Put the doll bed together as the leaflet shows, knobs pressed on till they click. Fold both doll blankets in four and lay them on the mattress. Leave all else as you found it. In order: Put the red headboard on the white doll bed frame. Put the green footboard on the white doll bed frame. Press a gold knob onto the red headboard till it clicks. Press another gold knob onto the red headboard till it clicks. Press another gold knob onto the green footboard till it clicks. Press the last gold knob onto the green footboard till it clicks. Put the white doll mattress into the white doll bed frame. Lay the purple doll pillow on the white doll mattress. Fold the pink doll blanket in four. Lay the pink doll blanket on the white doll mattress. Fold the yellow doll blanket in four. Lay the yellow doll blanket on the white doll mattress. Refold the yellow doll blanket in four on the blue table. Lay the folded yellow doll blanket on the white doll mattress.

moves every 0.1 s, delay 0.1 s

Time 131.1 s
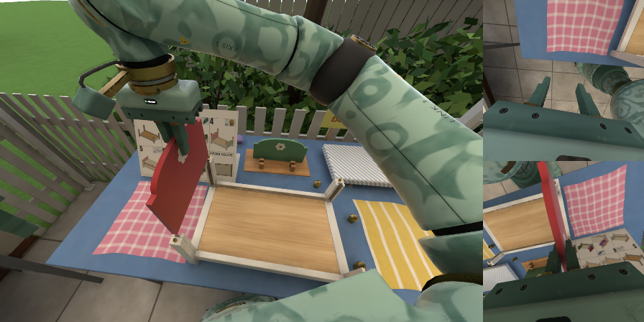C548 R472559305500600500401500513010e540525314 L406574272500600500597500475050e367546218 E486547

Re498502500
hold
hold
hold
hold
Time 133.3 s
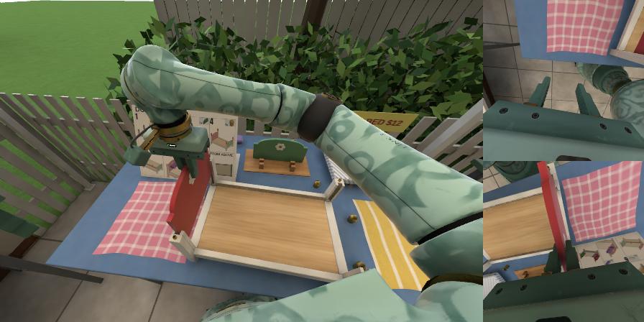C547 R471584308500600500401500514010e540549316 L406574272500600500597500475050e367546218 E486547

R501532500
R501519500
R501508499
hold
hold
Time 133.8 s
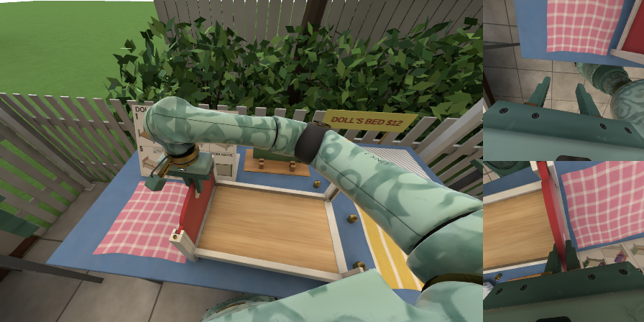C547 R471598308500600500401500514010e541561314 L406574272500600500597500475050e367546218 E486547

R501501500500499499520
R501496500500499499530
R502473501e500479505
R505450505500502500500e503461508
R520454519500511500500
R536470533500520500503
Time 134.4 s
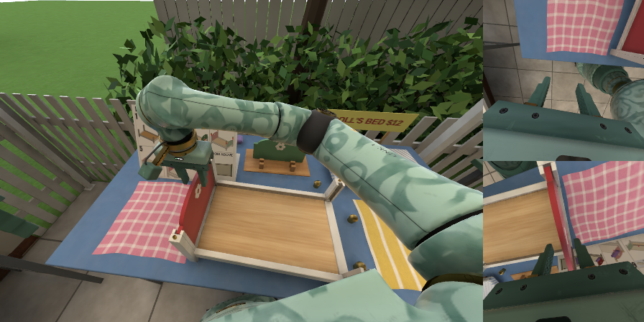C548 R472588309500600501401500515040e542551315 L406574272500600500597500475050e367546218 E486547

R545481541499525500500
R546486543499527500500
R545490543500526500500e540492501
R546492543500524500500e536496499
R547496544500524499500e533497497
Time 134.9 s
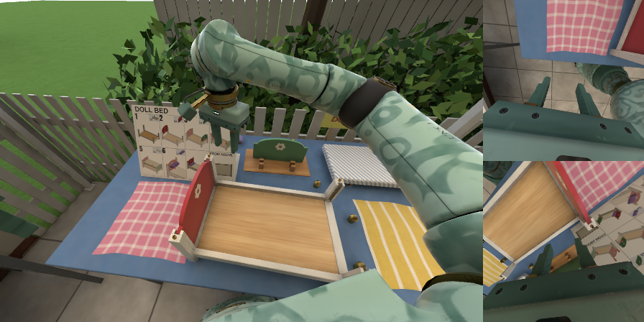C548 R492577328500600500415500552043e563541319 L406573272500600500597500475050e367546218 E486547

R547499544500525499503
R546503543501524500500
R545508542501524500500
R543518540500525499500
R540528537500526499503
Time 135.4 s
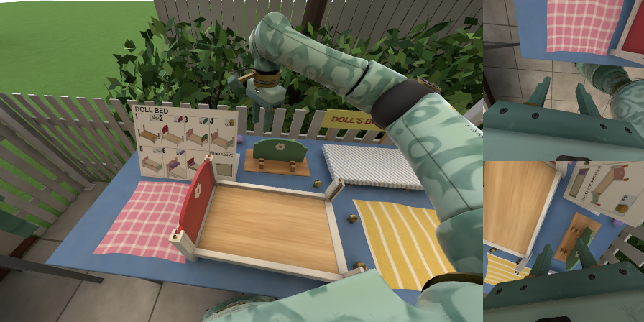C548 R519577354499600500451500587046e579541317 L406574272500600500597500475050e367546218 E486547

R537536535501527499500
R536541534501526500500
R535542532501525500500
R531539529501523499500
R519525518501514499500
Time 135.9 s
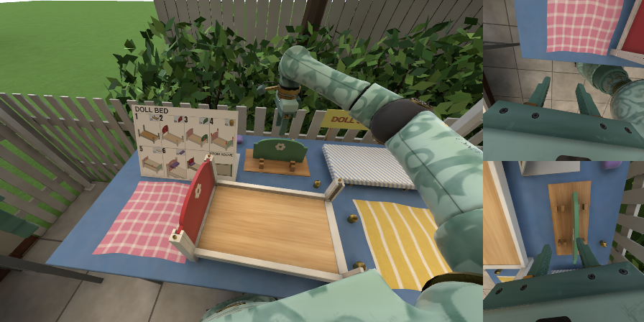C548 R538594372499600499494501600049e582550316 L406574272500600500597500475050e367546218 E486547

R506509506
R499501500502501500500
hold
hold
hold
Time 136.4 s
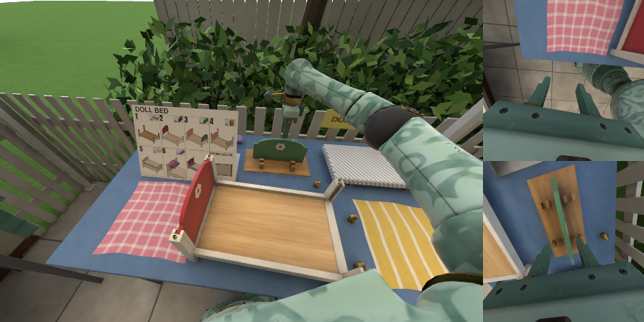C547 R545603379500600500512500599049e580553316 L406574272500600500597500475050e367546218 E486547

hold
R500518502500500500489
R500535505500500500485
R500535504
R500525501500500500496
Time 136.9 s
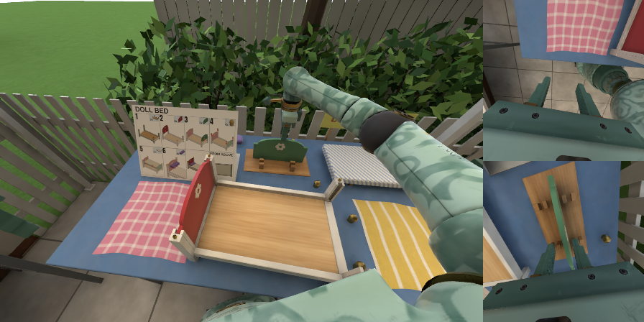C547 R545608380500600500512500599034e578556316 L406574272500600500597500475050e367546218 E486547

R500521499
R500520499
R500512500
hold
hold
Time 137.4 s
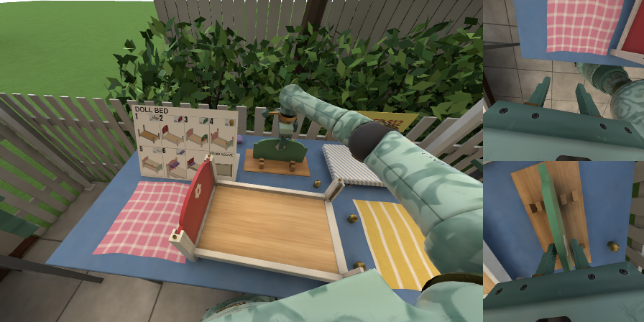C548 R545622380500600500512500599030e575561315 L406574272500600500597500475050e367546218 E486547

R500499499500500500470
hold
hold
hold
hold
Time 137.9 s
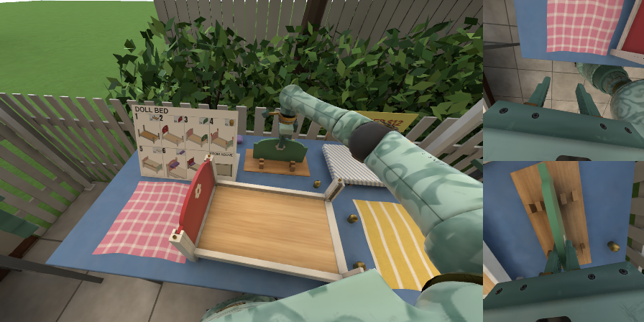C548 R545622380500600500512500599010e575561315 L406574272500600500597500475050e367546218 E486547

hold
R500481500
R500463500
R500454499
R500454499
R500454500
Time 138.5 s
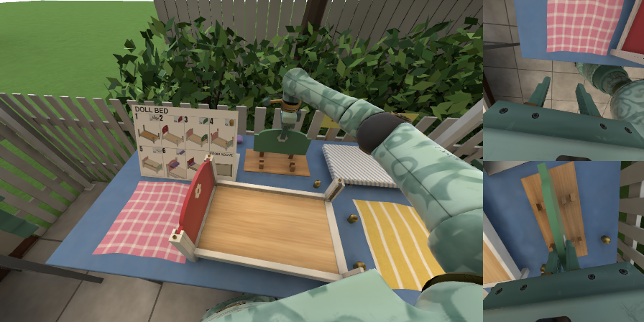C548 R545609380500600500512500599010e578556316 L406574272500600500597500475050e367546218 E486547

R501457499500498500500
R504467493500490500500
R508478487500481500500
R510487483500475500500
R511493481500471500500
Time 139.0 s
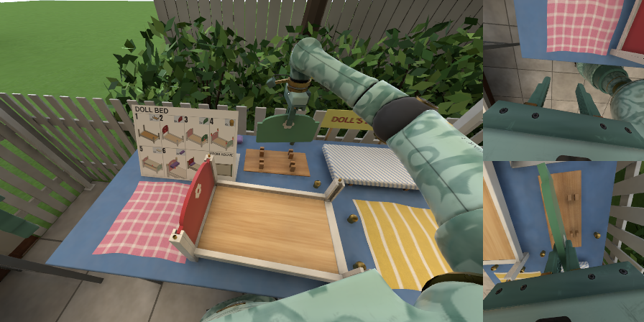C548 R546591377500600501497499600010e583548316 L406574272500600500597500475050e367546218 E486547

R511495479499470500500
R512495478499470500500
R512495478499470501500
R512496478499470501500
R513495477500470500500
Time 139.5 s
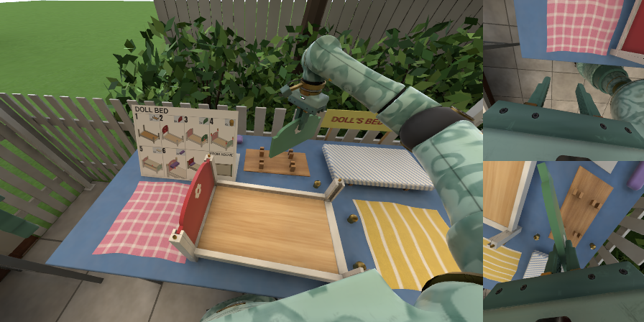C548 R553588365500600500440499580010e595550311 L406574272500600500597500475050e367546218 E486547

R514495475500470500500
R513495478499469500500
R510496481499469500500
R509496482500470500500
R510496482500472500500
